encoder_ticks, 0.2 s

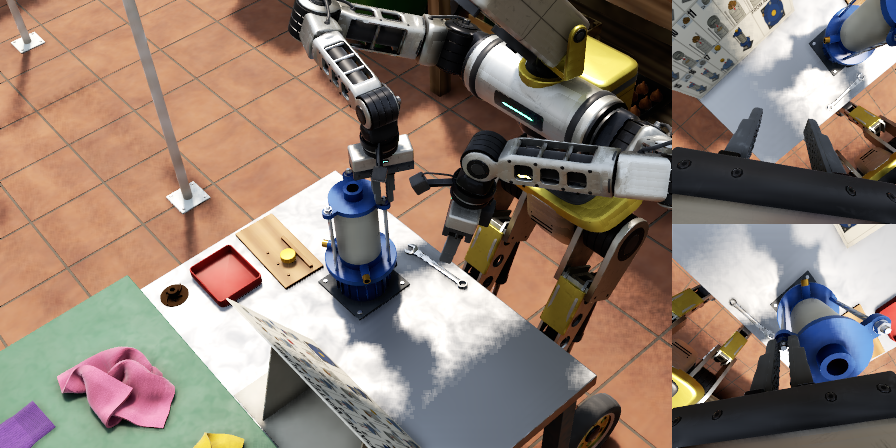R joints 116 34 -101 116 -69 85 16, 358 -98 279, 0 -1 -100, 89 -46 0, 12. L joints 138 42 -117 116 -59 68 11, 388 114 337, 15 -21 -97, -80 -59 0, 50. Torso joints 383. Base. Camera 1080 854 1438, -38 -59 -71, -78 62 -10
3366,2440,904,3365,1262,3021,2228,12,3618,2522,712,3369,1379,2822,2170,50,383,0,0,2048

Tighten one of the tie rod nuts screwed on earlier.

3380,2436,886,3364,1268,3003,2443,0,3617,2522,712,3368,1379,2822,2169,50,382,0,0,2048
